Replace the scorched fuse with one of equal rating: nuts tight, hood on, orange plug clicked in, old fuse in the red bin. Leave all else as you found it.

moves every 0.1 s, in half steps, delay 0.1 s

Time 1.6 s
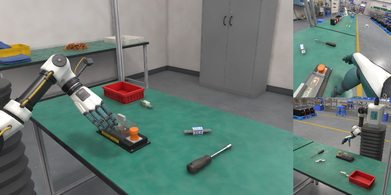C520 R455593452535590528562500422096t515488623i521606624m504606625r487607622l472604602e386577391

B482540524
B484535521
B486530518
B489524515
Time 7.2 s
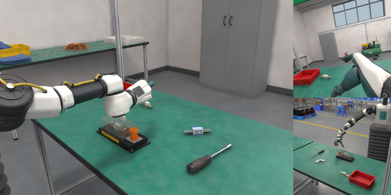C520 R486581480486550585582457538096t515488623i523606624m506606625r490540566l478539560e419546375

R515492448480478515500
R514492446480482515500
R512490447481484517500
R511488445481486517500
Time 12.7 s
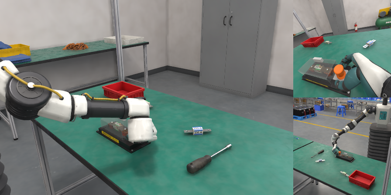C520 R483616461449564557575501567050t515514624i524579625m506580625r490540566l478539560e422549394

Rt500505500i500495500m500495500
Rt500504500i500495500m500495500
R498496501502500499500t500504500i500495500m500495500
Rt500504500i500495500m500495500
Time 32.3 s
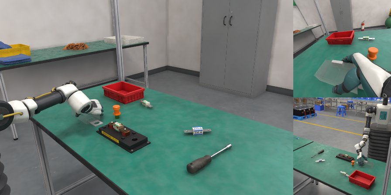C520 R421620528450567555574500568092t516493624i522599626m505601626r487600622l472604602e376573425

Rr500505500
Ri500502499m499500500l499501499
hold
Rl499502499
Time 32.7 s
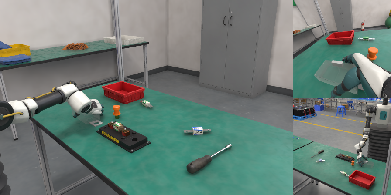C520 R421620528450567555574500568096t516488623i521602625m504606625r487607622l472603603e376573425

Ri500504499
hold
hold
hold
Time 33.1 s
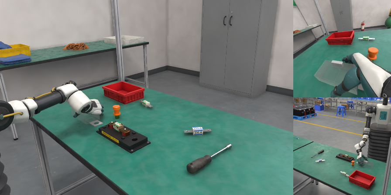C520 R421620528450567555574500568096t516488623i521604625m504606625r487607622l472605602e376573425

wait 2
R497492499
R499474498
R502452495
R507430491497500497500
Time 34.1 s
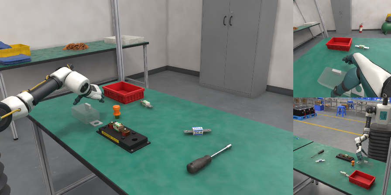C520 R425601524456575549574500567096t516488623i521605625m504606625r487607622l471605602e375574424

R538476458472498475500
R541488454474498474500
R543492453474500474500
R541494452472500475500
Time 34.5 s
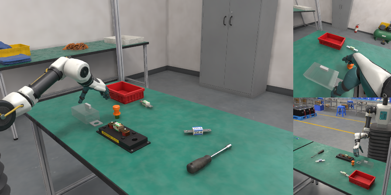C520 R434597514471590532574500567096t516488623i521605625m504606625r487607622l471605602e378573424

R541494454472500475500
R541494454472500475500
R541496454472500475500
R541496452472498475500
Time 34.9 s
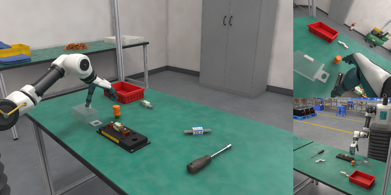C520 R445597503489599512574500567096t516488623i521605625m504606625r487607622l471605602e381573424

R541496452472498475500
R538496456475500476500
R532498463478500479500
R523498473483500486500
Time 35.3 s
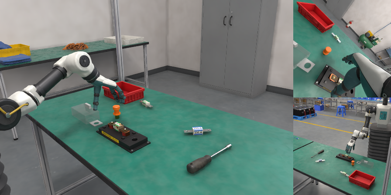C520 R455596492507599492574500568096t516488623i521605625m504606625r487607622l471605602e383572423

R513496484490500491500
R506496493496500495500
hold
R497498499
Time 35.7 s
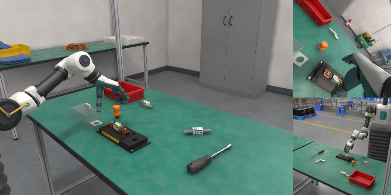C520 R458596489513598485574501568096t516488623i521605625m504606625r487607622l471605602e383572423

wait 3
Ri499501499m500493500r500499500
Ri497501499m500467494r500479500l501491504
Ri495502499m501445473r501446485l504463506
Ri495503499m502450457r502440460l507439486
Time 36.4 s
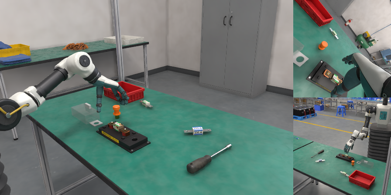C520 R458597489513598486574500568095t515488623i520602625m504593625r487600623l472603603e383572423

Ri498503499m499474462r503461446l506447457
Rr501487462l503473457
Ri499501499m501498493r501499484l501496476
Rm501499494r500500496l501501494
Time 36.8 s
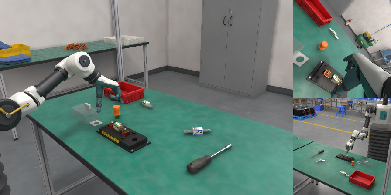C520 R458597489513598486574500568072t515488623i517605624m505544580r490540570l478537569e383572423

R498498501t500510501i499495501l500501495
R498506501501506497500t500516501i499488501l500501496
R497516499501512497500t499515499i499490500
R497530497503520497500t500511493i500493498
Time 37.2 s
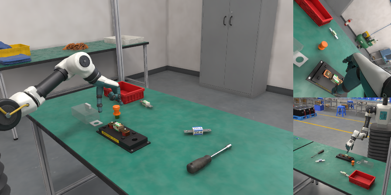C520 R458597489513598486575500566058t516497624i515596627m506543574r490540566l478539560e383572423

R497538499505524496500t500512485i500493489
R496538500503524497500t501510485i501489482
R497532497502520495500t501511489i501490484
R497520499503514497500t501511495i501491492
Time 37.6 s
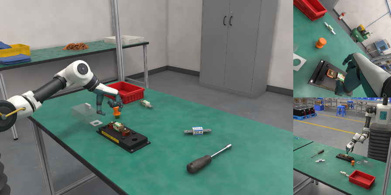C520 R458605488513598486585497553033t516514611i515581616m506543574r490540566l478539560e379573424

R497510499501508497500t501514498i501490498
R497504499i501488500
R497500499500502500500i502488500
Ri500495500
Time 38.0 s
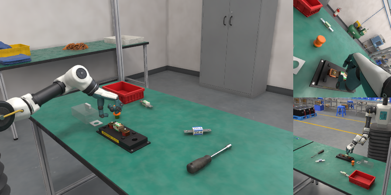C520 R458609488514598486588495547012t517529606i517568608m506543574r490540566l478539560e377573424

Rt500503500i500496500
Rt499495500r500500499
Rt500499499i501493498m500500498r500501498l501501498
R498494501t500501500i500499500m500501500r500501500l501500500
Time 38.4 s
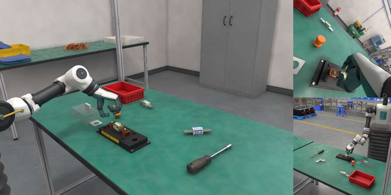C520 R458609488513598486588495546006t517531606i518561608m507543574r490540566l478539560e377573424

Rt501505499i501497499m500500499r500500499l500500499
Rt500503501i499502501m500500501r500500501l500500501
Rt500502499i500498499l500500499
Rt500500501i499502501r500500501l500500501
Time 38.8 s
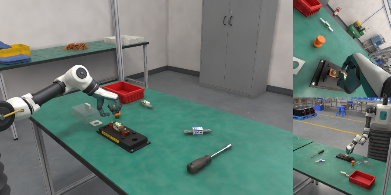C520 R458609488513598486588495546003t517533606i518559607m507543573r490540565l479539559e377573424

hold
Ri500502501
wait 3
R497502499501506497500
R497508499501514497500
R496514502503522497500
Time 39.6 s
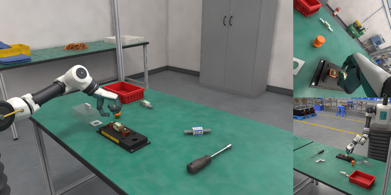C520 R458609488514598486589494545004t517533607i518560608m507543574r490540566l478539560e377573424

R494518502505526496500
R494520502503522497500
R496518502503518497500
R498516501501512497500
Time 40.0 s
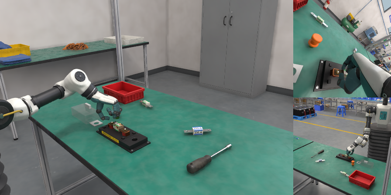C520 R457614488513598486595491529004t517533607i518560608m507543574r490540566l478539560e375573427

R497516499
R497514499500502500500
R497512499
R498506501
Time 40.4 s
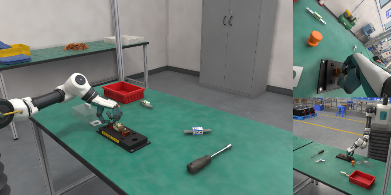C520 R457618488513598486597490523004t517533607i518560608m507543574r490540566l478539560e375573428

hold
hold
R497498499t500505501i500495500
R497494499
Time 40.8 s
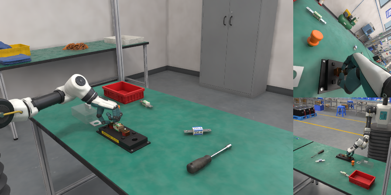C520 R457618488513598486597490523003t517534606i518560608m507543574r490540566l478539560e375573428

Ri500495500
Rt500497499i500499499
R497496499t501501497i501495497m500500499r500500499l501500499
Rm500500498r500500497l501500498
Rm500500497l501500497
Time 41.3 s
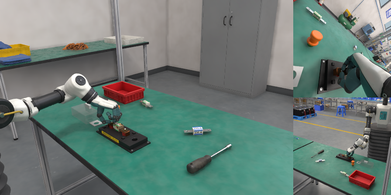C520 R457618488513598486597490523000t517537605i518557608m507543573r490540566l479539559e375573428

Rt501503499i501495497m500500497r500500497
R496496500500494500500t500504499i501494497m500500497r500500497l500500498
R498496501496462506500m500500497l500501498
R498498501489426511500t501505498i502493496r500501498
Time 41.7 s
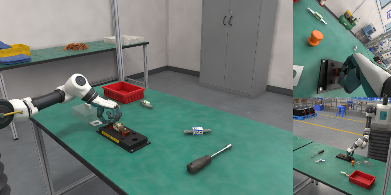C520 R457618488513598486596491528000t517537605i518557608m507543569r490540562l479539556e375573428

R498498501488410512500t501506497i502492495m500501498l500501498
R498498501488406514500t501507496i502491495r500501498
R496498502487404514500i501490495m500500498
R494500502487402514500t501508496r500501498l500500499
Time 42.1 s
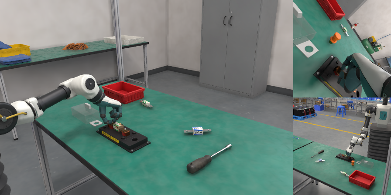C520 R458618489513598486558504582000t518537606i519557608m507544567r490541560l478540554e382573419

R494500502487400516500t501509495
R494500502486398517500i502490495m500501499
R494500501490424513500t501505498i501495498
R495500498496468506500t500500499i500501500m500500501r500500501
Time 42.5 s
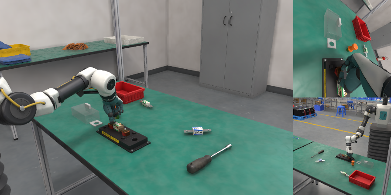C520 R458618490514598485488516598000t517536606i519556608m507544565r490542558l478540553e397567419

R496498495503520497500t500498500i499503500m500499501
R496498495509572490500t500497500
R498494494513598486500t500498500
R498494496515600485500
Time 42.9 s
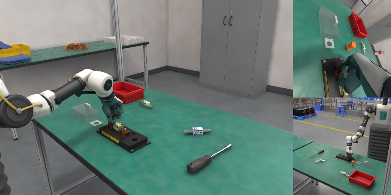C520 R457618489513598485515513598002t517534606i518559608m507544566r490542559l478540553e395569417

R499494498513598484500i500501500
R497494499513598484500
R497496499513598484500
R497496499513596484500m500500504r500500502l500500502
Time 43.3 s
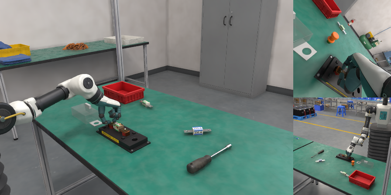C520 R457618488512598486577500563003t517534606i518560608m507544566r490542559l478540553e380574420

R496496502513594484500t500503501i500496500m499500508r500498507l501499506
R496496502513596484500t500504501i500495500
R497496503513598484500t500504500i500499500
R496496502507574486500
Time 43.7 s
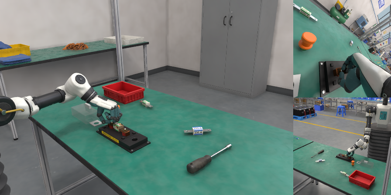C520 R457618488512598486599487497000t517537607i518558608m506543573r490540566l479539559e375572431

R497496499503534492500t501500498i501497498
R499496498496482502500t501501498i501495498m500500498r500500498l500500499
R501498497491434510500t501502498i501494498m500500497r500500497l500500498
R502498499488408514500t501504498m500500497l500500497
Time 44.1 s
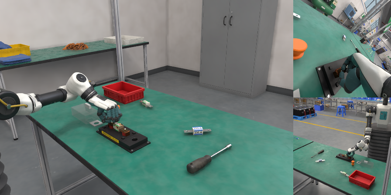C520 R457618488513598485598485488000t518537606i519557608m506544573r490540565l479539559e376569437

R500496500488404514500t500505498i501494497m500500497r500500497
R498498501488404512500t500506497i501493497m500500497l500500498
R498498501488404512500m500500497r500501498l500501498
R498498501487404514500t500507496i501492496m500500497r500501498
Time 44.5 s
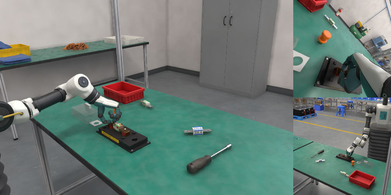C520 R458618489513598486583497556000t518537606i519557608m506544569r490540562l479540556e377574424

R498498501487404514500t501507496i502491496l500501498
R496500502487402514500t501508495i502491495m500501498r499501498
R496500502487400516500i502490495
R494500501487398516500t501509495r500500498l500500499
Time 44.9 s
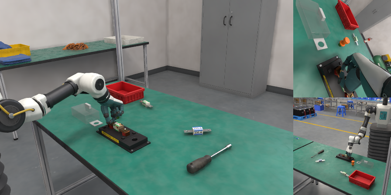C520 R458617489514598485524511596000t517537606i519557607m506544566r490541559l478541553e389571417

R494500501490424513500t501504498i501495498r501500500
R495500498496466506500t501500500i500500501m500499501l500500501
R496498495504520498500t500498500i499503500r500500501l500500501
R495498493509570490500t500498500
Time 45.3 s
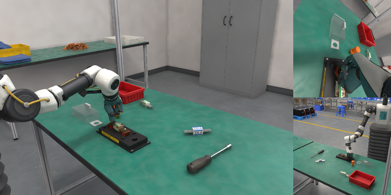C520 R458618490513598486483516597000t517536606i520557608m506544566r491541559l478541553e400566420

R498494494512598486500i500502500
R498492496513602486500
R499494498513598484500
R497496499513596484500
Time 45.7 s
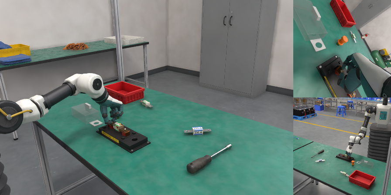C520 R457617488512598486550507587003t517534606i519560608m506544566r490541559l478541554e388572417

R496496502513596484500i500499499
R496496502513596484500i500500499m500500501r500500501
R496496502513596484500t500503500i499497500m500500508r500499507l501498506
R496498502511596485500t501505500i499500500
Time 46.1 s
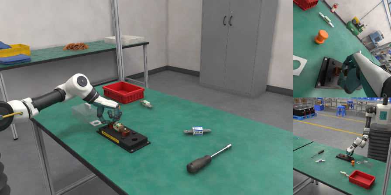C520 R457618488512598486595493532002t517534606i519560607m506544567r490541560l478541554e376574425

R497498503511596485500
R497496503510574487500
R498494501503534492500t500499499i500498500
R499496498t501501498i501496499m500500498r500500498l500501498
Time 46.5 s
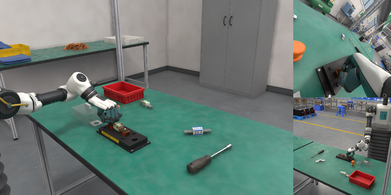C520 R457618489513598486595484474000t517537607i518559607m506543574r490540566l479539560e376569438

R499496498500502500500t501502497i501495498m500500497r500500497l500500498
Rt501504498i501495498m500500497l501500497
Rt500505498m500500497r500500497l500500498
R498498501495472504500t500507497i500495498m500500497r500500497l500501498
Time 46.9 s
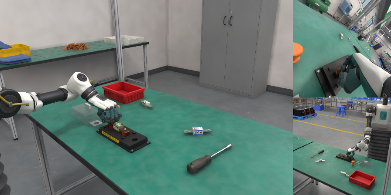C520 R457618488513598486595483472000t518536606i519557607m506544571r490540563l479539557e376568439

R500498500491430510500i501494497m500500497l500501498
R499498498488408514500t502508496i501493497m500500497r500501498
R499498498487404514500t502508496l500501498
R500500500487404514500t501508496i501494497m500501498r499501498
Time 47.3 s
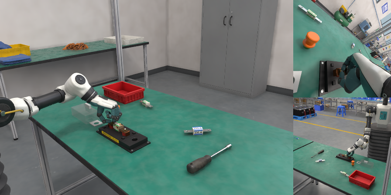C520 R457617488513598486597491524000t518537606i519555606m506544567r491541560l479540555e375572430

R498500501488406514500t501509495i502493497
R498500501488406514500t501510495r500501498l500500499
R497502503487402514500t501510494i501491496m500500499
R495502504487402514500
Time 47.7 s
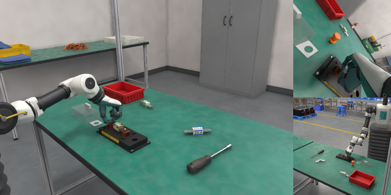C520 R458617489513598485558504581000t518538606i521555606m506545566r490542558l478541553e382573419

R494502502487400516500t501511493i501490495m500500498r500501499l500501499
R494504502487396516500t501509495
R494502501492422512500t500505498i500495498m500500499
Rt500501500i498500500m500500501r500499501l500499501
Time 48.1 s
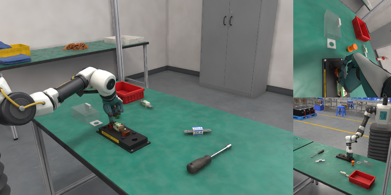C520 R458617490514598486488516598000t518539606i521554606m506545564r490543557l478542552e398568418

R497500497502520499500t500498500i498502500
R498500496508566492500t500497500i499504500
R498498494512594488500t500497500
R498496494513600486500
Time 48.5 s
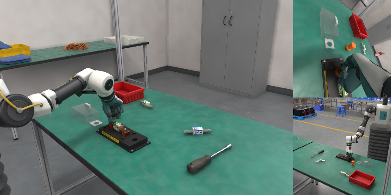C520 R458617489512598486512513598000t517537605i519556606m506545565r490542558l478541553e396568417

R497496497513600486500
R497496499513598486500i499502501
R497496499511596485500
R496498500511596485500m500499502r500500501l501500501
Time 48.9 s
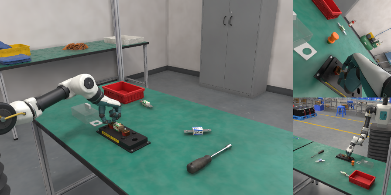C520 R457617488511598487576500565001t517535606i518559606m506545565r490542558l478541553e381574419

R494498502511596485500t500502501i500499502m500499510r500499507l501498506
R496498502513598484500t500504501i500497501r500499508l501498506
R496498502513602484500i500496501
R496496502508574488500i501495500
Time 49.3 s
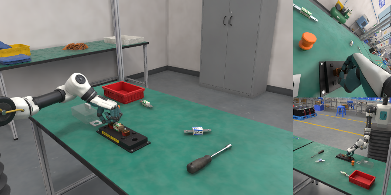C520 R457618488512598487599488498000t517537607i518558608m506543574r490541565l479539559e375572431

R496496502503534492500t501501498i500497498r499500500
R499498498496482502500t502503496i501496496m500500497r500500498l500501499
R499500498491434510500t502506496i501493496r500500497l500501498
R500498500488410514500t501507497m500500497r500500497l501500497
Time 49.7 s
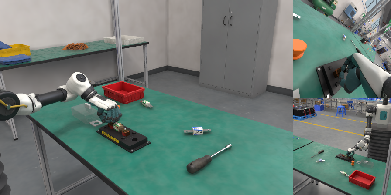C520 R457618488512598486598486488000t518537606i518557608m506543573r490541565l479539559e376570437

R500496500488404512500i501492497m500500497r500500497l501500498
R501498502488404512500t500508497i502492496m500500497r500500497l500500498
R499498503488406514500t500508496i502491495m500500497r500500497l500501498
R499500503488406514500t500509495m500500497
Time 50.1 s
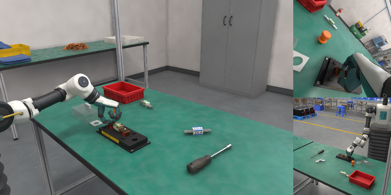C520 R458617488513598486582497557000t518537607i519557608m506544569r490541561l479539555e377574423

R497500503488404514500i502490494r500501498l500501498
R496500502487404514500t501510494i502489494m500501498
R494500502487400514500
R494500502487398516500t501511494m500501498r500501498l500501499
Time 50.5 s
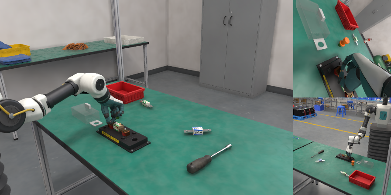C520 R458617489514598486524511597000t517537607i521557608m506544566r490541559l478541553e390571416

R494500501490424513500t501505497i500494497m500500499r500500499
R495500498497468508500t501500500i499500500m500499501r500500501l500500501
R497498497504520500500t501498500i500503500l500499501
R496498495508568492500t501497500i500504500
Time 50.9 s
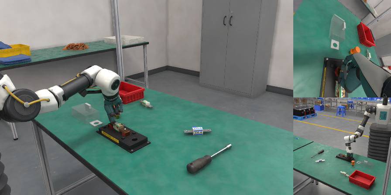C520 R458617490512598487482515597000t517537607i521557608m506544566r490542559l478541553e401566420

R496496495512594488500t500497500
R497492497513602486500
R499492498513602486500i499501500m500500501r500499501l501500501
R497494499511598485500m500500503r500500502
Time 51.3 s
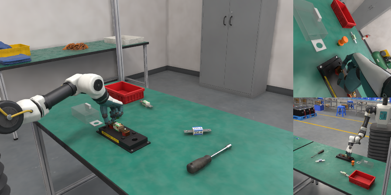C520 R457617489511599487548506587003t517534607i521561608m506544566r490542560l478540554e388572416

R497496499511596485500i498500500m500500505r500499503l500500502
R496496502511594485500m500500505r500499503l500500503
R496496502512596486500t500502500i499498500m500500505r500499505l500499505
R496496502512598486500t500505500i500495500
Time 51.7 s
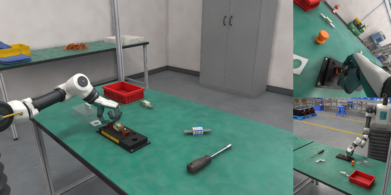C520 R457618488511599487594494535004t517533607i519561608m506543572r490540563l478540557e376574424

R496498502511602485500i500495500
R497496503507578486500i499500500
R496496502503536492500t501498499i500499499
R497498499501510497500t501501497i501495497m500500499r500500498l500500499
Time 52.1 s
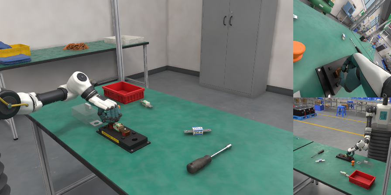C520 R457618489512598487595485474000t517537607i518558608m507543574r490540566l478539560e376569438

R498496496t501502497m500500497r500500497l500500497
Rt500504498i501494497l501500497
Rt500505498i501494497m500500497r500500497
R497498499495474504500i501493497m500500497r500500497l500501498
